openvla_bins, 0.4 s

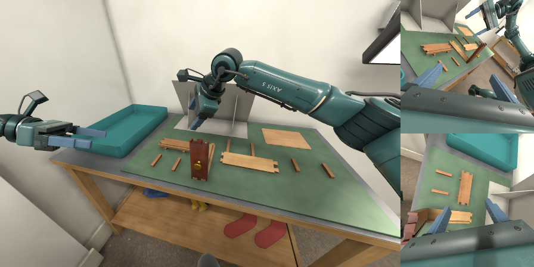R -26 -60 472, -43 48 77, -11 -87 48, 78. L -298 14 377, 91 17 38, 35 19 -92, 110. Base. Camera 408, 0 -85 -53

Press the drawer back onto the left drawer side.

120 143 167 90 131 169 182 128 128 128 128 128 128 255 128 128 128
